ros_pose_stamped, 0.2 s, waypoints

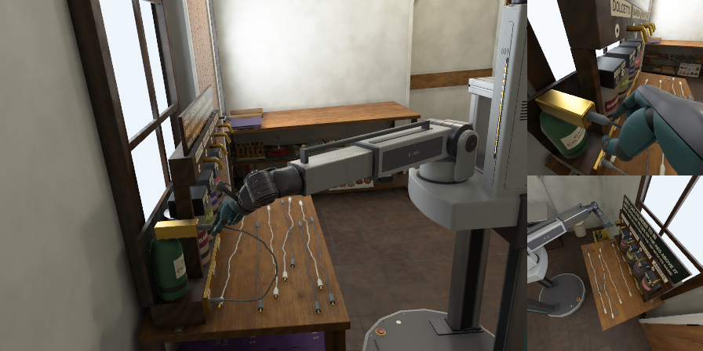R 791 244 293, 62 4 -79, 7 -100 0, 16, tips 15 23 122, 15 72 123, 6 36 87, -8 32 78, -19 32 70. Base. Camera 620 1231 798, 2 -94 -34, -100 1 -8
pose: {position: {x: 0.7912, y: 0.2443, z: 0.2926}, orientation: {x: -0.944, y: -0.036, z: -0.327, w: 0.011}}
gripper: {position: 0.0164}
thumb: {thumb_x: 0.0149, thumb_y: 0.0227, thumb_z: 0.1218}
index: {index_x: 0.0152, index_y: 0.0719, index_z: 0.1229}
middle: {middle_x: 0.0059, middle_y: 0.0363, middle_z: 0.0868}
ring: {ring_x: -0.0085, ring_y: 0.0318, ring_z: 0.0779}
little: {little_x: -0.0185, little_y: 0.0320, little_z: 0.0704}
base: {forward: 0.0000, left: 0.0000, turn_left: 0.000}

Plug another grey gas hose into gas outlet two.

pose: {position: {x: 0.7557, y: 0.2376, z: 0.3114}, orientation: {x: -0.944, y: -0.035, z: -0.327, w: 0.011}}
gripper: {position: 0.0166}
thumb: {thumb_x: 0.0148, thumb_y: 0.0223, thumb_z: 0.1217}
index: {index_x: 0.0148, index_y: 0.0726, index_z: 0.1230}
middle: {middle_x: 0.0058, middle_y: 0.0366, middle_z: 0.0868}
ring: {ring_x: -0.0083, ring_y: 0.0310, ring_z: 0.0770}
little: {little_x: -0.0179, little_y: 0.0324, little_z: 0.0705}
base: {forward: 0.0001, left: -0.0007, turn_left: 0.000}
